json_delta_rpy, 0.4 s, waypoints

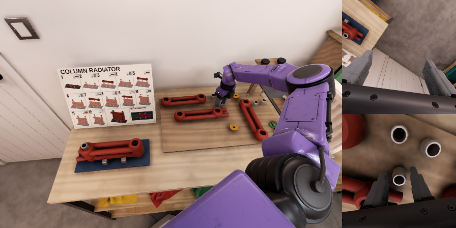R 463 -595 40, 0 0 -100, 5 -100 0, 40. L 469 372 460, 0 0 -100, 0 100 0, 94. Base. Head -33 52. Camera 114 -41 695, 52 -34 -78, -54 -84 0

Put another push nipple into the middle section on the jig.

{"right": {"position": {"x": -0.2, "y": 0.0, "z": 0.5}, "rotation": {"roll": 0.0, "pitch": 0.1, "yaw": 0.0}, "grip": 0.14}, "left": {"position": {"x": 0.0, "y": 0.2, "z": -0.1}}, "base": {"forward": 0.1, "left": 0.0, "turn_left": 0.0}, "head": {"pan": 0.1, "tilt": 0.0}}
